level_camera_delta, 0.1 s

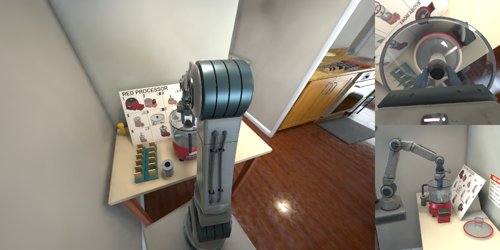R 4 449 535, -1 100 1, 96 1 -27, 46. Base. Camera 684, 0 66 75, 100 0 0

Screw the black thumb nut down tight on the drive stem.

R500500500500500500480 B500500500
